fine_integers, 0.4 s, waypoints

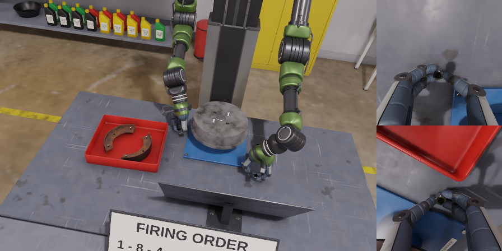R 401 -166 873, 0 0 -100, -82 -57 0, 9, tips 0 -13 144, 12 14 147, -12 12 146. L 585 158 874, -1 0 -100, -10 -100 0, 10, tips 0 14 145, 12 -13 146, -12 -13 147. Base. Camera 1408 -45 1821, -74 -6 -67, -15 99 7
40111,-16589,87314,27835,-14550,-65,901,0,-1305,14425,1151,1398,14665,-1152,1215,14604,58494,15783,87360,31350,-1565,-190,976,0,1400,14481,1151,-1316,14617,-1152,-1256,14670,0,0,0

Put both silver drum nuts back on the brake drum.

40210,-16388,91272,27893,-14420,-90,0,0,-302,13991,1152,305,14265,-1152,399,14270,58304,15678,91175,31350,-1565,-193,0,0,500,14181,1151,-614,14318,-1152,-356,14370,-3,2,0
